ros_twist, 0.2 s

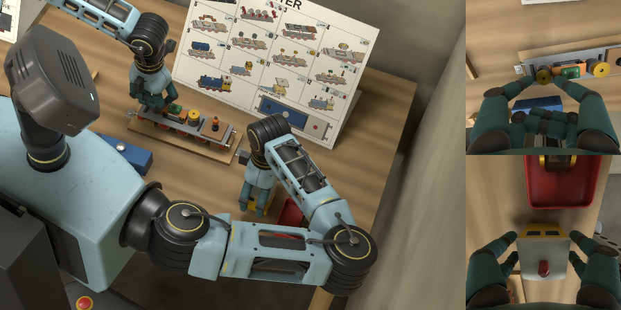R 381 -238 39, 0 0 -100, -99 -16 0, 78, tips 18 -47 131, 19 47 131, -19 47 131, -19 -47 131. L 413 61 100, 0 0 -100, 1 -100 0, 29, tips 18 23 131, 19 -23 131, -19 19 81, -19 -12 104. Base. Camera -388 -540 1459, 48 24 -84, 52 -85 6

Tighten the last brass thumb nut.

right_twist: {linear: {x: 0.000, y: 0.000, z: 0.000}, angular: {x: 0.00, y: 0.00, z: 0.00}}
right_gripper: {position: 0.079}
right_thumb: {thumb_x: 0.000, thumb_y: 0.000, thumb_z: 0.000}
right_index: {index_x: 0.000, index_y: 0.000, index_z: 0.000}
right_middle: {middle_x: 0.000, middle_y: 0.000, middle_z: 0.000}
right_ring: {ring_x: 0.000, ring_y: 0.000, ring_z: 0.000}
left_twist: {linear: {x: 0.010, y: -0.032, z: -0.010}, angular: {x: -0.01, y: -0.01, z: 1.88}}
left_gripper: {position: 0.029}
left_thumb: {thumb_x: 0.000, thumb_y: 0.000, thumb_z: 0.000}
left_index: {index_x: 0.000, index_y: 0.000, index_z: 0.000}
left_middle: {middle_x: 0.000, middle_y: 0.000, middle_z: 0.000}
left_ring: {ring_x: 0.000, ring_y: 0.000, ring_z: 0.000}
cmd_vel: {linear: {x: 0.000, y: 0.000}, angular: {z: 0.00}}
